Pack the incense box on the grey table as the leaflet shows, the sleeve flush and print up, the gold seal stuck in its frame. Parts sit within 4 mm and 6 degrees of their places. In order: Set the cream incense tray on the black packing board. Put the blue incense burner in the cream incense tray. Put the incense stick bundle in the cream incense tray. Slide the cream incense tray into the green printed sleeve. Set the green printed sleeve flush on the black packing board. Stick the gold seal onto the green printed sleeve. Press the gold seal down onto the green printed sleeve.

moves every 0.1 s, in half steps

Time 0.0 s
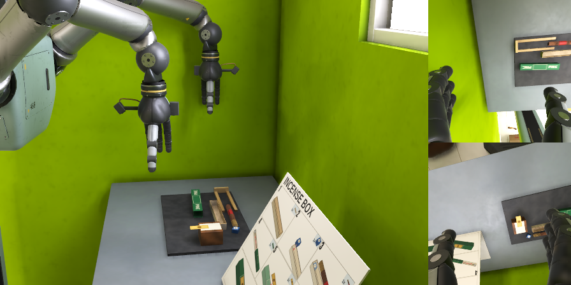C516 R468588531501600501499499600126t500425645i523574647m500574647r477574647e431497469 L498584655500600500501500400126t500576645i523426647m500426647r477426647e438493610

R498498500 L498498500
R498502500 L498502500
R498514500e504516503 L496514501e503518505
R498528502e502532502 L496528501e503534505
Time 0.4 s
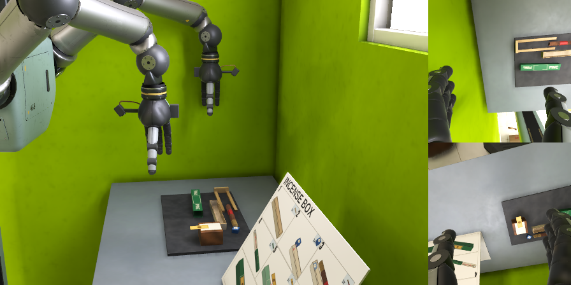C516 R468591531500600501499499600126t500425645i523574647m500574647r477574647e431498469 L498587655500600500501500400126t500576645i523426647m500426647r477426647e438494610

R498540502e502542502 L498540500e503544505
R498548500e506546503 L500548500e506548503
R498548500e506548501 L498548500e506548503
R498544500e504546501 L496544501e504546503
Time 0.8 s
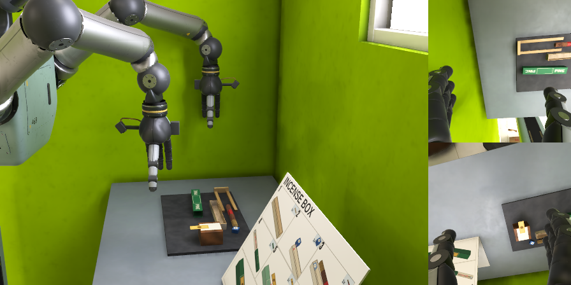C516 R468601531500600501499499600126t500425645i523574647m500574647r477574647e431508469 L498597655500600500501500400126t500576645i523426647m500426647r477426647e438504610

R496540501e502544502 L496540499e504544503
R496538501e502542502 L498538500e503544505
R498540500e504544503 L498540500e503544505
R498538500e504542503 L498538502e503544505
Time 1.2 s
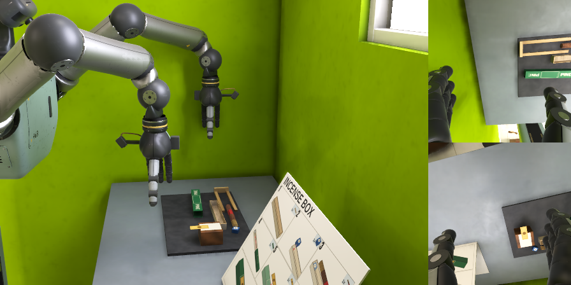C516 R468611531500600500499500600126t500425645i523574647m500574647r477574647e431517469 L498607655500600500501500400126t500576645i523426647m500426647r477426647e438513610

R498538500e502542502 L498538500e504544503
R498538500e502542502 L498538500e504542503
R498538500e502542502 L496538499e501542504
R498532502e499538504 L498530500e499540506
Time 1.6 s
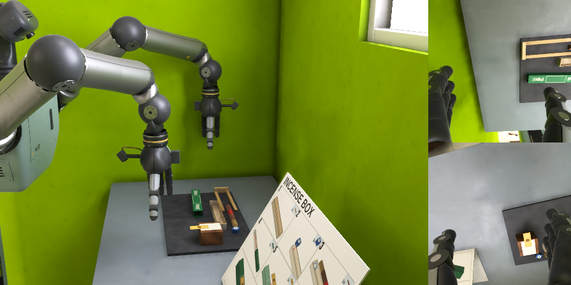C516 R468619531500600501499499600126t500425645i523574647m500574647r477574647e431526469 L498615655500600500501500400126t500576645i523426647m500426647r477426647e438522610

R498520502e497528504 L498520502e499530506
L498506502
hold
hold
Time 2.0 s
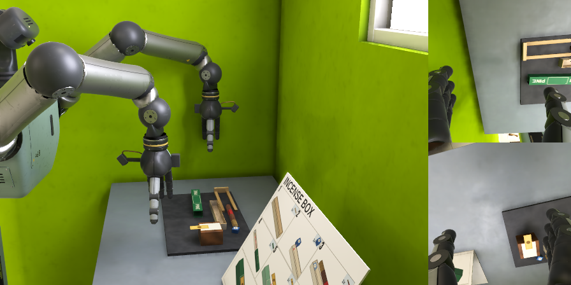C516 R468621531501600501499499600126t500425645i523574647m500574647r477574647e430529469 L498617655500600500501500400126t500576645i523426647m500426647r477426647e437525610

hold
hold
R503496507500486500500t500502500i500498500m500498500r500498500 Lt500497500i500503500m500503500r500503500
R510492514500470500500t500506500i500494500m500494500r500494500 Lt500494500i500506500m500506500r500506500
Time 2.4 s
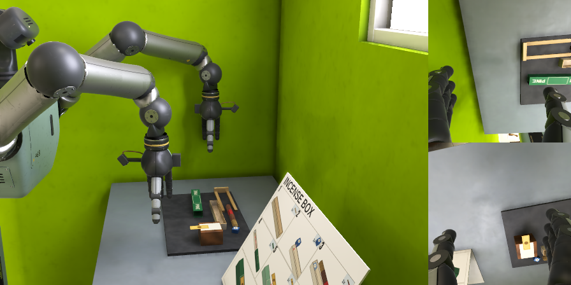C516 R469620532500600501492499600126t500426645i523572647m500572647r477572647e431529470 L498617655500600500501500400126t500574645i523428647m500428647r477428647e438525610

R514494523500466500500t500509500i500491500m500491500r500491500 Lt500491500i500509500m500509500r500509500
R519498528500466500500t500510500i500490500m500490500r500490500 Lt500490500i500510500m500510500r500510500
R522502533500466500500t500510499i500490499m500490499r500490499 Lt500490500i500510500m500510500r500510500
R526504535500466498500t500508500i500490500m500490500r500490500 Lt500492500i500510500m500510500r500510500
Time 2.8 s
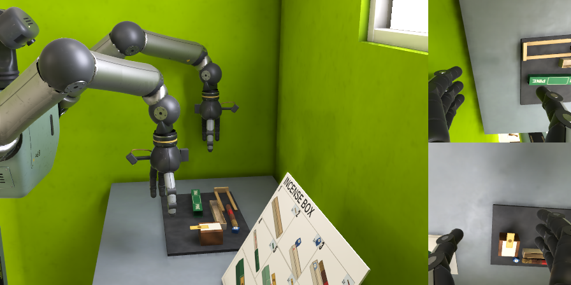C516 R474620539500600500466500594104t500438645i523559647m500559647r477559647e434528476 L498617655500600500501500400105t500563645i523440647m500440647r477440647e438525610

R528506536500466498500t500506500i500489500m500489500r500489500 Lt500494500i500511500m500511500r500511500
R528508536500466500500t500506500i500489500m500489500r500489500 Lt500494500i500511500m500511500r500511500
R528508538500466500500t500507500i500489500m500489500r500489500e519498552 Lt500494500i500511500m500511500r500511500
R527508540500466500500t500508500i500489500m500489500r500489500e516498554 Lt500492500i500511500m500511500r500511500
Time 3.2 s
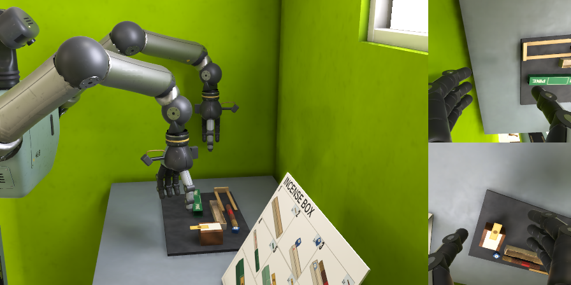C516 R480622547500600500443500582085t500444646i523547647m500547647r477547647e438528486 L498617655500600500501500400085t500556646i523453647m500453647r477453647e438525610

R529508540500466498500t500508499i500489500m500489500r500489500e517504552 Lt500492499i500511500m500511500r500511500
R529510540500466498500t500509499i500488500m500488500r500488500e517508552 Lt500491499i500512500m500512500r500512500
R530510538500466500500t500510500i500488500m500488500r500488500e516508554 Lt500490500i500512500m500512500r500512500
R530510538500466500500t500510500i500488500m500488500r500488500e515510554 Lt500490500i500511500m500511500r500511500
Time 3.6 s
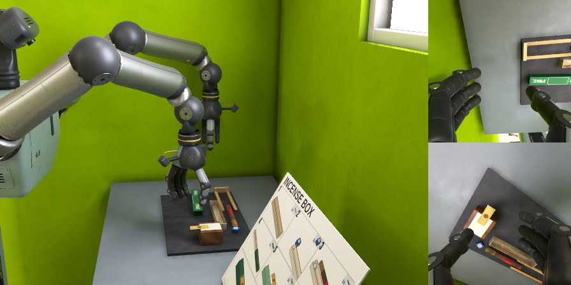C516 R486624555500600500426500567065t500452645i523535647m500535647r477535647e441528498 L498617655500600500501500400065t500548645i523465647m500465647r477465647e438525610

R529512540500466498500t500510500i500490500m500490500r500490500e512510555 Lt500490500i500505500m500505500r500505500
R529514540500466498500t500510500i500495500m500495500r500495500 Lt500490500i500504500m500504500r500504500
R528512538500466500500t500511500i500496500m500496500r500496500 Lt500489500
R528512538502466500500t500511500 Lt500496500i500501500m500501500r500501500
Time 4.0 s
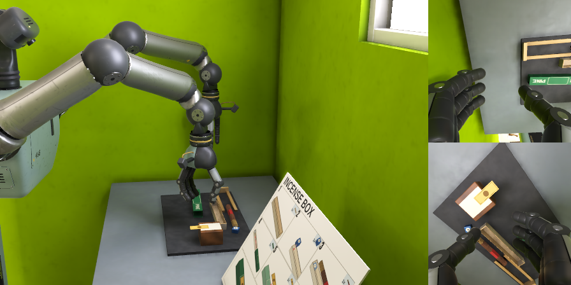C516 R494628564500600500409500542043t500465645i523526647m500526647r477526647e444530510 L498617655500600500501500400046t500536645i523471647m500471647r477471647e438525610

R528512538502466498500t500502499i500498499m500498499r500498499 Lt500493499i500505499m500505499r500505499
R528514536500466498500t500511497i500493498m500493498r500493498 Lt500498500i500501500m500501500r500501500
R526514535500466500500t500503500i500499500m500499500r500499500 Lt500495500
R526514533500466500500t500504501i500501501m500501501r500501501 Lt500493499i500502500m500502500r500502500
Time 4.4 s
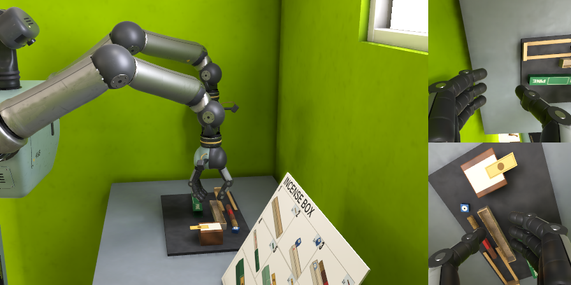C516 R501631573500600500401500517032t500472644i523522646m500522646r477522646e445534522 L498617655500600500501500400041t500532645i523473647m500473647r477473647e438525610

R523514531500466498500t500501501i500501501m500501501r500501501e510534547 Lt500497500i500499500m500499500r500499500
R521514528500466498500t500510498i500496499m500496499r500496499e511540539
R518516522500466500500t500502500i500501500m500501500r500501500e507536538
R513518517500468500500e507534530
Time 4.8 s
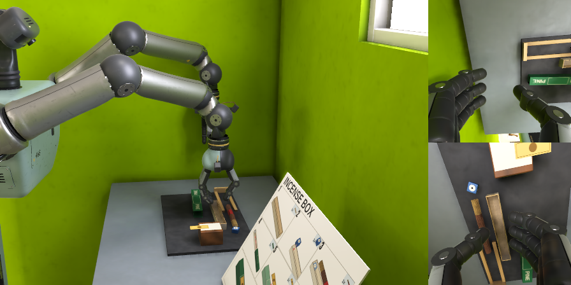C516 R505635579499600500400499491028t500476644i523522646m500522646r477522646e446541531 L498617655500600500501500400039t500529645i523473647m500473647r477473647e438525610

R504522511500478498500t500497501e512534514
R499524504500488498500e511532504
R498516498
hold
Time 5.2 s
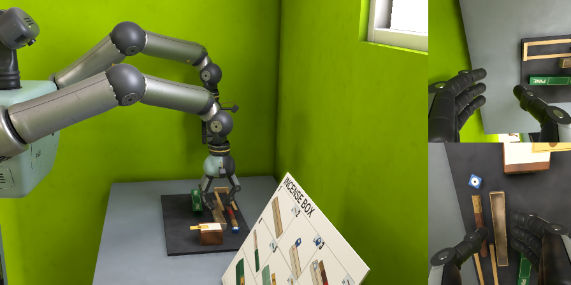C516 R506639580500600500402500483032t500474645i523524647m500524647r477524647e448546532 L498617655500600500501500400039t500529645i523472647m500472647r477472647e438525610

hold
hold
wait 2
R497496495 L496496497
R495496495 L494496497
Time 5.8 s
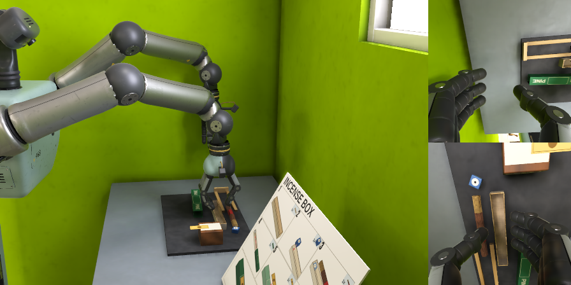C516 R506639579500600500401500483032t500474645i523524647m500524647r477524647e448546532 L498617655500600500501500400039t500529645i523472647m500472647r477472647e437525610

hold
hold
L498498498
R498502498
R498516498
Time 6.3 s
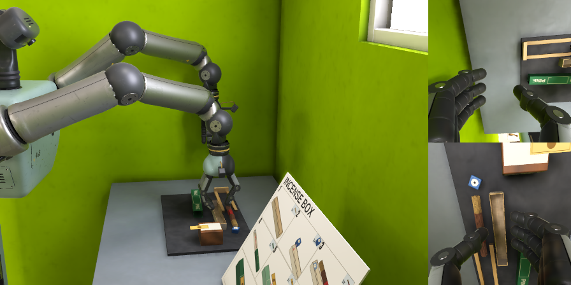C516 R506639579500600500401500483032t500474645i523524647m500524647r477524647e448546531 L497617655500600500501500400039t500529645i523472647m500472647r477472647e437525610

R499530496e513534498
R499538496
R499538496
R498530498
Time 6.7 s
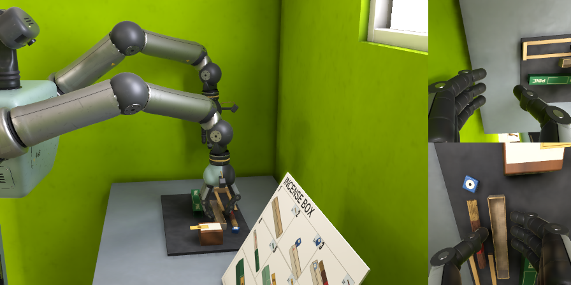C516 R506647579500600500401500483032t500474645i523524647m500524647r477524647e450552531 L498617655500600500501500400039t500529645i523472647m500472647r477472647e437525610

R496522497
R496512497
hold
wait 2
Rt500503500i500496500m500496500r500496500
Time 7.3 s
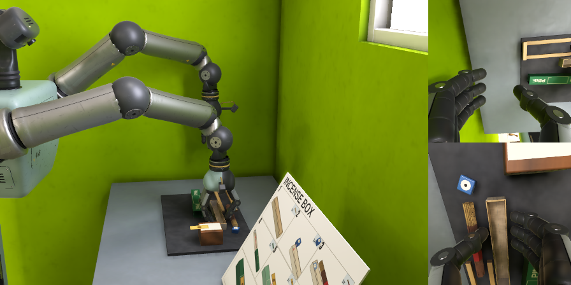C516 R506650579500600500401500483032t500474645i523524647m500524647r477524647e451554531 L497617655500600500501500400039t500529645i523472647m500472647r477472647e437525610

Rt500507500i500495500m500495500r500495500
Rt500507500i500495500m500495500r500495500
Ri500495500m500495500r500495500
Rt500501500i500495500m500495500r500495500
Rt500503499i500499499m500499499r500499499
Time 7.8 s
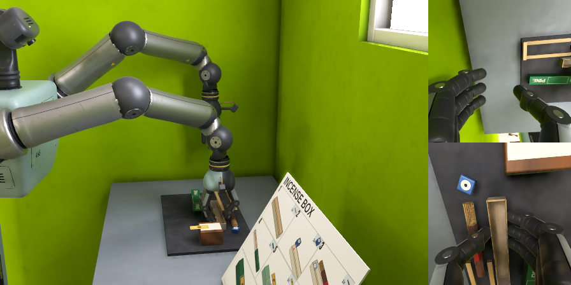C516 R506650579500600500401500483022t500479645i523519647m500519647r477519647e451554531 L497617655500600500501500400039t500529645i523472647m500472647r477472647e437525610

Rt500510496i500497498m500497498r500497498
Rt500516494i500494498m500494498r500494498
Rt500517494i500492498m500492498r500492498
hold
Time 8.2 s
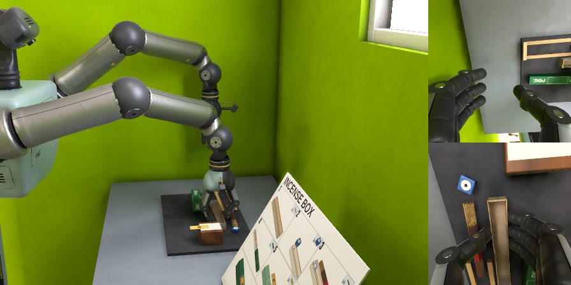C516 R506650579500600500401500483020t500481644i523519647m500519647r477519647e451554531 L497617655500600500501500400039t500529645i523472647m500472647r477472647e437525610

Ri500491497m500491497r500491497
hold
hold
R498484498
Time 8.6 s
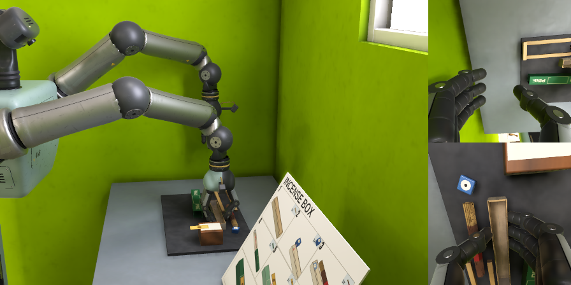C516 R506650579500600500401500483019t500481644i523518646m500518646r477518646e451554531 L497617655500600500501500400039t500529645i523472647m500472647r477472647e437525610

R496468497
R494454497
R487448492
R469446480
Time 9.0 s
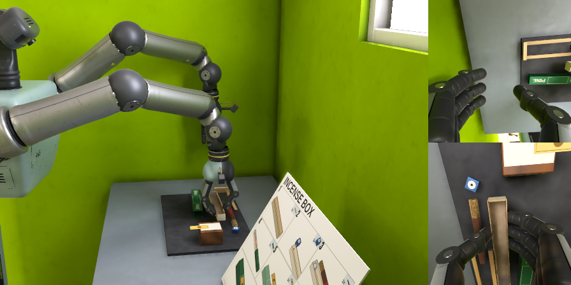C516 R505641578501600500401501483019t500481644i523518646m500518646r477518646e450548529 L497617655500600500501500400039t500529645i523472647m500472647r477472647e437525610

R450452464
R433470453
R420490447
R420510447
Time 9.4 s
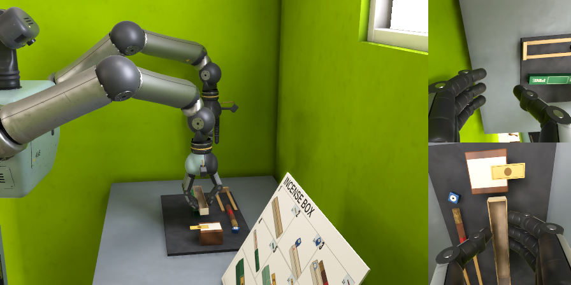C516 R492635569501600500401501483019t500481644i523518646m500518646r477518646e448539512 L497617655500600500501500400039t500529645i523472647m500472647r477472647e437525610

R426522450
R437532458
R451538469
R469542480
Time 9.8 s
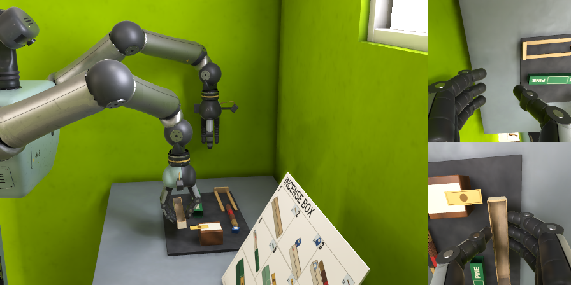C516 R478642560501600500401501483019t500481645i523518646m500518646r477518646e448541498 L497617655500600500501500400039t500529645i523472647m500472647r477472647e437525610

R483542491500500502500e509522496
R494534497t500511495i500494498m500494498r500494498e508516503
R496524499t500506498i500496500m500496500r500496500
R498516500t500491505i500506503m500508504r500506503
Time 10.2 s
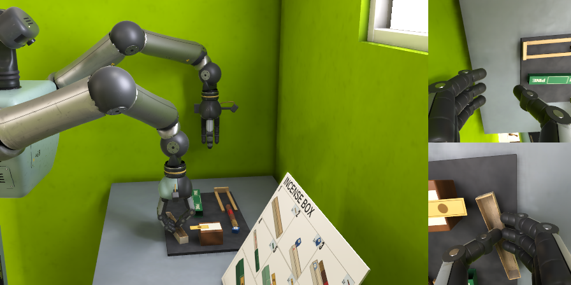C516 R476648559500600500401500483000t500495640i523510644m500509642r477508643e449543498 L497616655500600500501500400039t500529645i523472647m500472647r477472647e437525610

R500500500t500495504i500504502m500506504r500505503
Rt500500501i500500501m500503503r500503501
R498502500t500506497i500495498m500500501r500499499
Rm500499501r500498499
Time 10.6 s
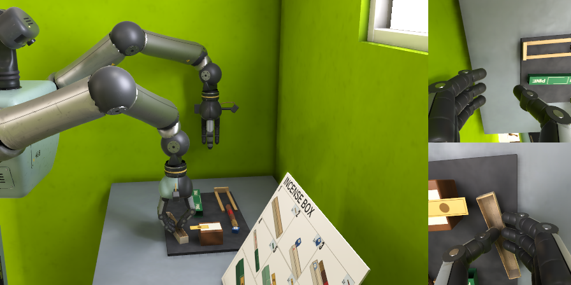C516 R477647559500600500401500483000t500492642i523511645m500510643r477510644e449543498 L498617655500600500501500400039t500529645i523472647m500472647r477472647e438525610

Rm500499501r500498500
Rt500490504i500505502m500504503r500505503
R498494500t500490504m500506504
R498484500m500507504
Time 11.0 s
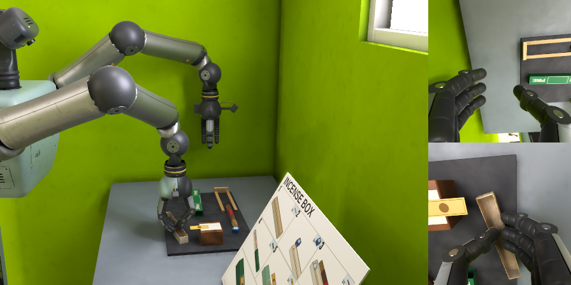C516 R476647559500600500401500483004t500489643i523512646m500510645r477511646e449543497 L497617655500600500501500400039t500529645i523472647m500472647r477472647e437525610

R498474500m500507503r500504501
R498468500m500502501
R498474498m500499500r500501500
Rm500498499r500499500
